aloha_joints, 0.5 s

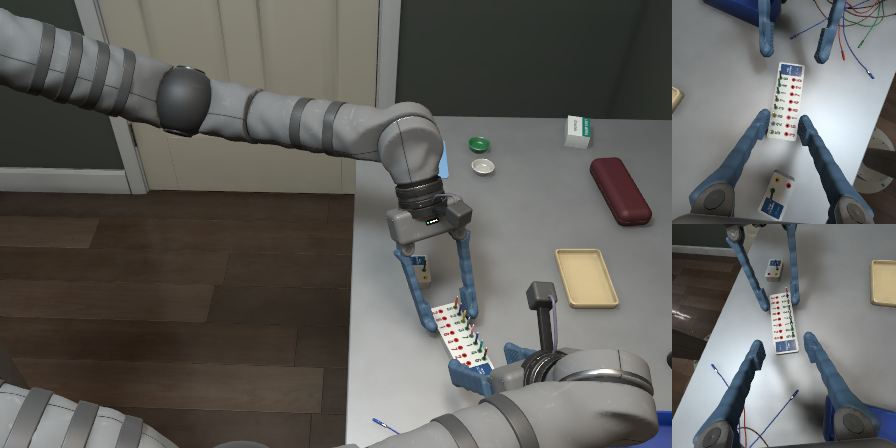R joints 60 20 -43 42 -126 105 -120, 672 -146 52, -6 67 -74, 100 10 0, 62. L joints 54 9 -50 60 -137 84 -78, 662 -37 25, 12 -55 -83, -99 -9 -9, 44. Camera 387 -575 779, 15 70 -70, 98 -22 -1
[0.950, 0.165, -0.881, 1.054, -2.388, 1.458, -1.357, 0.36, 1.049, 0.349, -0.745, 0.727, -2.196, 1.839, -2.100, 0.50]

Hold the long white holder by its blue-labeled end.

[0.947, 0.164, -0.881, 1.054, -2.385, 1.458, -1.359, 0.28, 1.012, 0.305, -0.718, 0.687, -2.213, 1.780, -2.098, 0.50]
